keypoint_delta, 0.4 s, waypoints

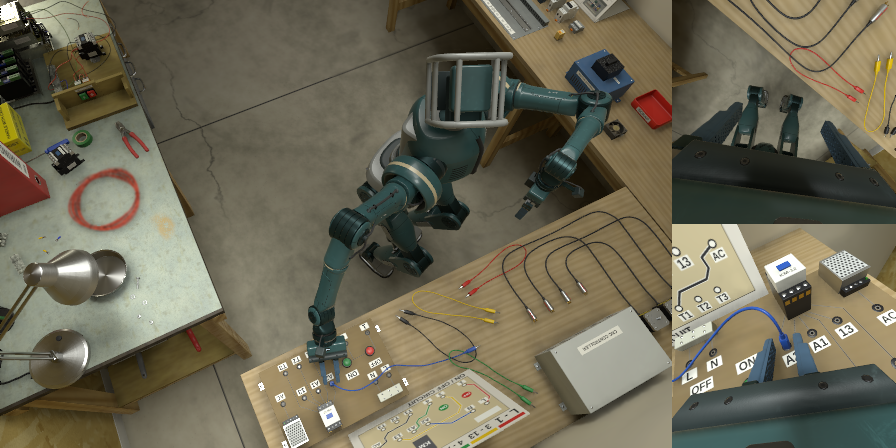R 1 1465 138, 14 60 -79, -99 1 -16, 26. L 593 1283 628, 0 100 0, -63 0 -77, 110. Base. Camera 1532, 1 92 40, 100 -1 0

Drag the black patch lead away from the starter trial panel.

R490429508499498500499498500 L500500500 B500500500
